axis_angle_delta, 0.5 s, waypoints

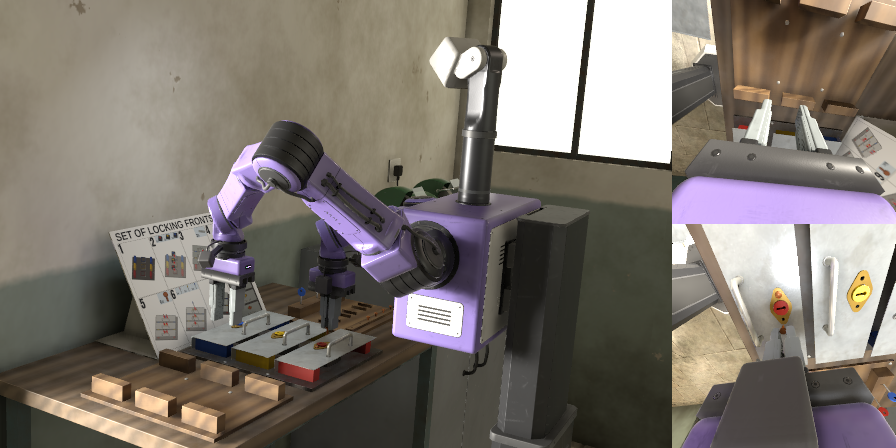R 385 -66 81, 0 -1 -100, 100 -3 0, 8. L 450 241 158, 0 0 -100, 100 -5 0, 36. Base. Camera -502 1572 667, 47 -86 -19, -87 -48 6

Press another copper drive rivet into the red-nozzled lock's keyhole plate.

right position: 0.0 0.1 -1.1; rotation: 0.96 -0.26 0.04 0.4; gripper: 0.0
left position: 0.0 -0.1 0.0
base: 0.0 0.0 0.0
